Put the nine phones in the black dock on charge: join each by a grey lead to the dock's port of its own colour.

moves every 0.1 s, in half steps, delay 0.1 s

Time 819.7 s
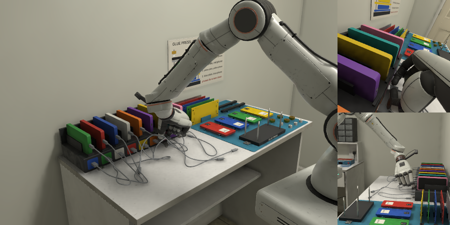C519 R499635553479592532570491571000t521550655i526580659m510564589r486562579l468559572e556513461

R492496497502512502500t509528484
R492496497500514502500
R492494497500514500500
hold
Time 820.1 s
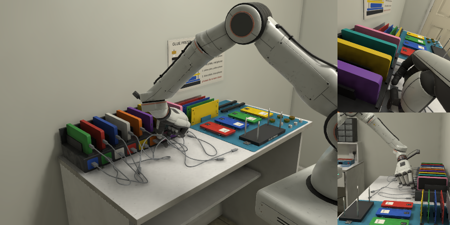C519 R499635552482592534577492563000t521551655i526581659m510564589r486562579l468559572e554516461

hold
hold
R494496500t505515493i503483489
Rt499500500i500499500
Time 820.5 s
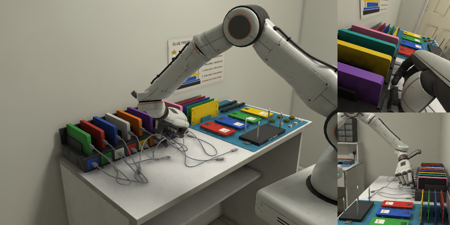C519 R498635552484592535579491560000t521551655i526581659m510564589r486562579l468559572e553517461

R496496498t500499500i500501500
Rt500498500i500502500
R502498496t500497500i500502499
Rt500496500i500502499
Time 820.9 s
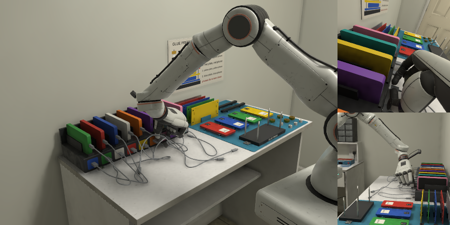C519 R497635552483592535579491561003t521549655i526583659m510564589r486562579l468559572e553517461

R506498494500498502500t501494500i499508499m500499506r500498505l501498505
R511500491498496504500t502497500i499505499m500499508l501498504
R515502487495494508500t503500500i500502499m499499508r500497509l501497508
R517504485493490509500i500499499m499500509r500499506l501499504
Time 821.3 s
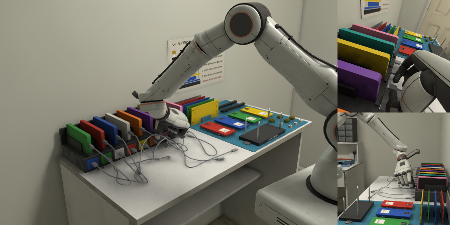C519 R499635551481592534578493562010t522545655i525589658m509563595r486560584l469557576e554515460

R517504485491488509500i500499499m500500508r500501505
R513504489491488511500m500500503r500500503l501500502
R508504495491488511500m500500503r500500503
R506504496491488509500l500500502
